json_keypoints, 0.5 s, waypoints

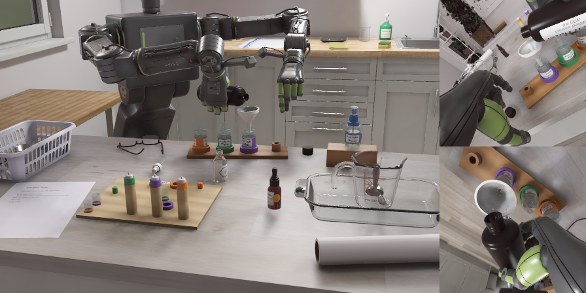R 463 24 165, -74 63 -26, 14 -23 -96, 48, tips 16 16 124, 22 79 125, 4 80 126, -13 76 122, -28 72 109. L 541 185 115, 15 -15 -98, -69 69 -21, 53, tips 15 0 124, 15 -93 125, 6 -43 74, -10 -40 66, -21 -40 59. Base. Camera 1732 -747 512, -81 48 -32, 52 86 -3
{"right": {"points": [551.2, -51.5, 195.6, 458.1, 31.5, 197.4, 467.9, 16.0, 131.8], "thumb": [16.1, 16.3, 124.2], "index": [22.2, 78.7, 125.5], "middle": [4.3, 80.0, 126.1], "ring": [-12.9, 76.4, 121.9], "little": [-27.8, 72.3, 109.4]}, "left": {"points": [522.4, 202.9, 232.1, 515.6, 210.9, 107.0, 565.9, 160.0, 122.5], "thumb": [14.7, 0.0, 124.5], "index": [15.1, -93.1, 125.3], "middle": [6.3, -43.4, 73.8], "ring": [-9.7, -40.2, 65.8], "little": [-21.1, -39.5, 59.2]}, "base": [0.0, 0.0, 0.000]}

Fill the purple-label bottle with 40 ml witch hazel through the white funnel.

{"right": {"points": [551.2, -51.5, 196.0, 459.1, 29.8, 190.9, 466.8, 17.5, 139.2], "thumb": [20.8, 67.9, 103.1], "index": [20.6, 48.7, 117.4], "middle": [4.7, 60.9, 121.3], "ring": [-12.4, 69.6, 120.9], "little": [-27.7, 72.1, 109.4]}, "left": {"points": [522.2, 202.6, 232.2, 515.3, 210.6, 107.2, 565.7, 159.8, 122.6], "thumb": [14.8, -0.1, 124.5], "index": [15.0, -93.0, 125.3], "middle": [6.3, -43.5, 73.6], "ring": [-9.8, -40.0, 65.5], "little": [-20.9, -39.5, 59.3]}, "base": [0.0, -0.3, 0.000]}
